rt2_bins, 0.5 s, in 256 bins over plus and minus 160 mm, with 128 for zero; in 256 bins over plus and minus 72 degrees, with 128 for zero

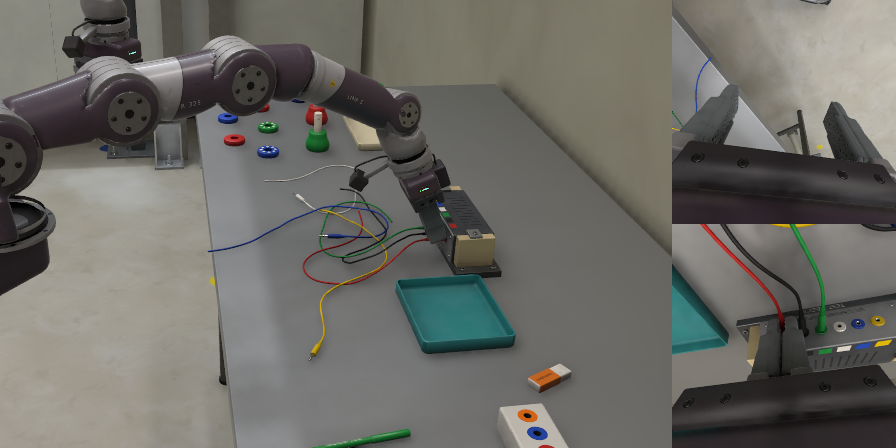R 619 -531 53, 24 -28 -93, 76 65 0, 6. L 411 -52 213, 0 0 -100, 0 100 0, 94. Camera -587 -1028 727, 77 44 -46, 51 -86 3

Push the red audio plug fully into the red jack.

0 128 128 128 128 128 128 198 128 128 128 128 128 128 0
